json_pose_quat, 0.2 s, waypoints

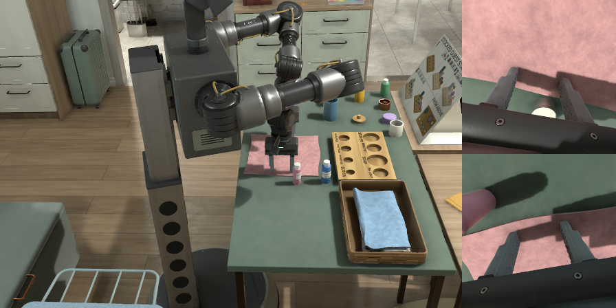R 295 -49 17, 0 0 -100, -95 32 0, 57. L 365 156 18, 0 0 -100, -95 32 0, 57. Base. Camera -111 -1455 1081, 13 82 -56, 98 -20 -6
{"right": {"position": [0.295, -0.049, 0.017], "rotation": [0.001, 0.583, -0.813, 0.002], "gripper": 0.057}, "left": {"position": [0.365, 0.156, 0.018], "rotation": [0.001, -0.584, 0.812, -0.002], "gripper": 0.057}, "base": [0.000, 0.000, 0.000]}

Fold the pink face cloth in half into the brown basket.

{"right": {"position": [0.295, -0.050, 0.015], "gripper": 0.054}, "left": {"position": [0.365, 0.156, 0.015]}}
